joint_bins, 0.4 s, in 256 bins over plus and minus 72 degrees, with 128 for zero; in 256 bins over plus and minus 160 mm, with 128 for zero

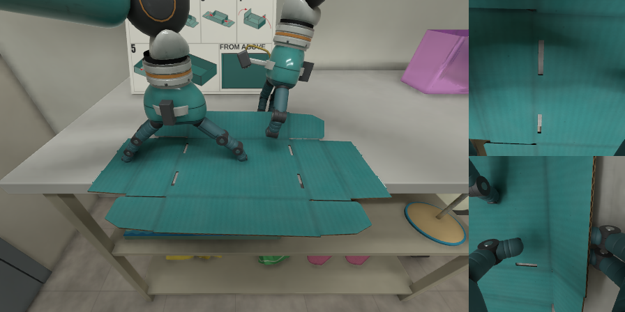R joints 83 31 -74 60 97 -79 46, 528 -64 825, -18 18 -97, 98 -3 -18, 47, tips 0 -32 130, 12 33 131, -12 32 131. L joints 78 39 -78 90 -105 78 -23, 466 89 797, 2 2 -100, -4 -100 -2, 126, tips 0 102 125, 12 -102 129, -12 -102 129. Torso joints 474. Base. Head 0 40. Camera 192 0 1036, 77 0 -64, 0 -100 0

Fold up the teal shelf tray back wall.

126 139 127 157 120 134 146 64 128 128 128 128 127 128 128 128 128 128 128 128 128 128 128 128 255 128 128 128 128 128 128 128 128 128 128 128 128 128 128 128
